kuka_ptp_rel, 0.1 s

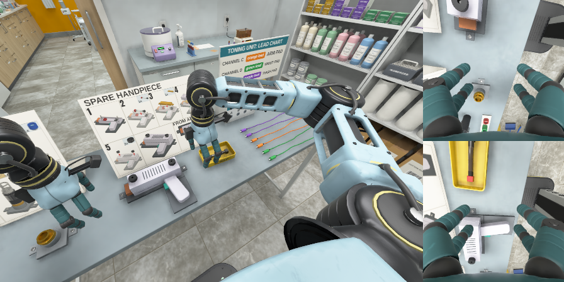R joints 90 53 -82 117 -87 97 61, 420 -179 143, 2 1 -100, -100 -5 -2, 70, tips 19 -43 131, 19 43 131, -19 42 131, -19 -42 131. L joints 89 49 -81 116 -87 97 -104, 417 157 142, 1 -1 -100, -99 -15 0, 70, tips 19 43 131, 19 -43 131, -19 -42 131, -19 42 131. Torso joints 691. Base. Camera 123 -40 533, 61 -34 -72, -49 -87 0

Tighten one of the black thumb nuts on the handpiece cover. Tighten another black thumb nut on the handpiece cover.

R: PTP_REL {A1 -0.02, A2 0.79, A3 0.19, A4 0.51, A5 0.17, A6 0.12, A7 -0.26}
R: GRIP(69.7)
L: PTP_REL {A1 -0.02, A2 0.79, A3 0.17, A4 0.67, A5 0.17, A6 0.08, A7 -0.10}
L: GRIP(70.3)
